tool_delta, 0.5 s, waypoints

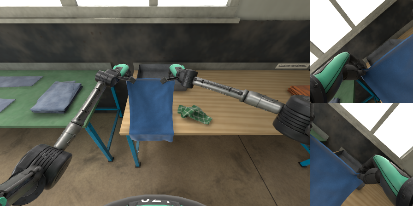R 93 389 598, -8 86 50, -17 -51 85, 0, tips 15 42 124, 22 52 126, 3 49 125, -13 47 122, -28 49 109. L -153 388 599, 8 86 51, -14 51 -85, 0, tips 16 -43 125, 21 -55 127, 4 -51 127, -13 -47 122, -28 -49 109. Base. Head 0 45. Camera 702, 0 71 71, 100 0 0

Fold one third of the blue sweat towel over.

R497508526498500500500t505537479i496476488m502490495r500500500l500500500 L497495526502501500501t504461478i498524488m501512493r500500500l500499500 B500500500
